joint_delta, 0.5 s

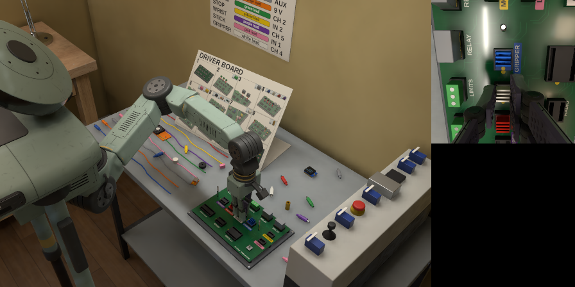R joints -23 106 81 116 72 90 -4, 563 -259 48, 1 -1 -100, -100 1 -1, 15. Torso joints 615. Base. Camera -54 -832 995, 51 58 -63, 74 -67 0

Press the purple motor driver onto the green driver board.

R497510483492484512505521 B500500500
